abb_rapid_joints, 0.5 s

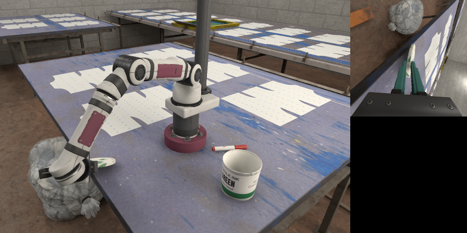R joints 70 68 66 -67 111 -154, 4 -388 57, -69 39 -61, -53 30 79, 11. Camera 672 -560 583, -70 53 -47, 60 80 1
MoveAbsJ [70.5,67.7,65.7,-67.2,110.9,-154.2], vmax, fine, tool0;
g_MoveTo 10.8;

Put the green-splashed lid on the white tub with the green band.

MoveAbsJ [67.7,60.1,74.3,-61.7,122.3,-152.2], vmax, fine, tool0;
g_MoveTo 0.0;
